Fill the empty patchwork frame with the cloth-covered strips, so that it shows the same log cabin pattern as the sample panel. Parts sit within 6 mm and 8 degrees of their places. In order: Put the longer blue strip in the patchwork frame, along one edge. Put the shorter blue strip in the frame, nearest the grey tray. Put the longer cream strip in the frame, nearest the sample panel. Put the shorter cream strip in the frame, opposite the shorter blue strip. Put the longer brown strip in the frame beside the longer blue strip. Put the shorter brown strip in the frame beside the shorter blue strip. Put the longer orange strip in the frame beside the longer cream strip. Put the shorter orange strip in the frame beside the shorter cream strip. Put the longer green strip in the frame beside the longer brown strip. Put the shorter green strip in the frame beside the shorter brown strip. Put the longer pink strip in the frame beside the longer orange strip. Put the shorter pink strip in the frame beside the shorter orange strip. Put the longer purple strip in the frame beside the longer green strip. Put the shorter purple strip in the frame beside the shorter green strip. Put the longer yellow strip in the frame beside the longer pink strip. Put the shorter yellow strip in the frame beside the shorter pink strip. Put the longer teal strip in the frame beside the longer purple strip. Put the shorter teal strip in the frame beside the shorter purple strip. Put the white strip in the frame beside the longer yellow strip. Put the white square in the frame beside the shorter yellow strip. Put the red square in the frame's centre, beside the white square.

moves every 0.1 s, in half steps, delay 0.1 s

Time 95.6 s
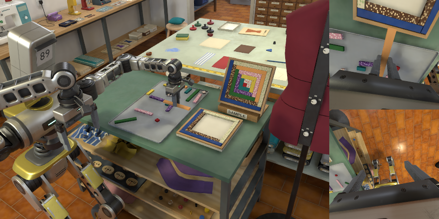C534 R423643428500600500444500417110e354603411 L498712571499600499445499417018e431664604

L603498485
L599498487
L585498490502502498500
L564498493
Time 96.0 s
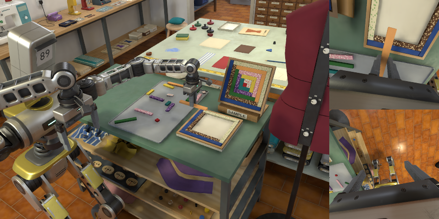C534 R423643428500600500444500417110e354603411 L519711567499600499445499417018e449664590

L534498498
L512498503
hold
hold
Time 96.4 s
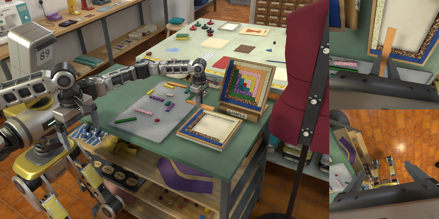C534 R423643428500600500444500417110e354603411 L525711567500600500444500417018e455664582

B501500500
B509500500
B525500500
B540500501
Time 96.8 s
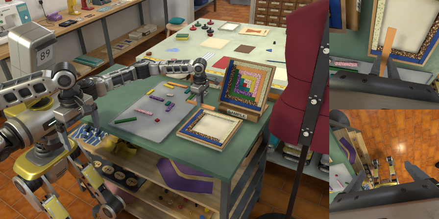C534 R424643427500600500444500417110e355603410 L527711566500600500444500417018e456664581

B549500501
B548500501
B538500500
B522500500
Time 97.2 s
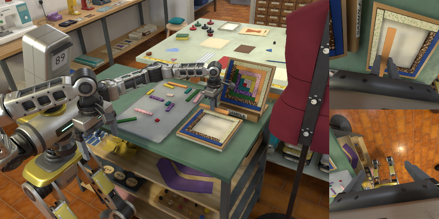C534 R441643415500600500444500417110e370603400 L543711555500600500444500417018e471664571

hold
hold
hold
hold
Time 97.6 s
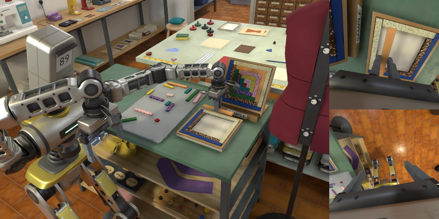C534 R444643414500600500444500417110e375603397 L546711554500600500444500417018e476664568

hold
hold
L498500498
L498500496
hold
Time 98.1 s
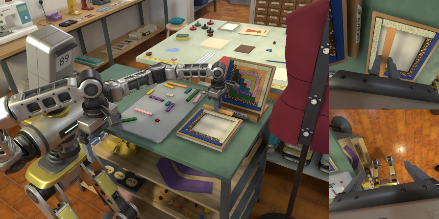C534 R444643414500600500444500417110e375603397 L546711553500600500444500417018e476664568

hold
hold
L512538509509500488500
L519574519517500481500
